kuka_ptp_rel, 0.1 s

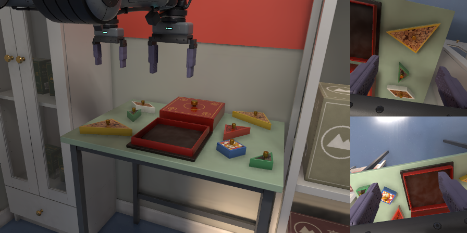R joints -22 1 -1 122 4 -101 -2, 304 -247 1129, 0 0 -100, 0 100 0, 94. L joints 15 -6 -21 78 -3 -94 24, 489 64 1095, 0 0 -100, 0 100 0, 94. Torso joints 786. Base. Camera -379 -512 1269, 88 32 -35, 36 -93 4

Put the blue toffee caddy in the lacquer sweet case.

R: GRIP(54.0)
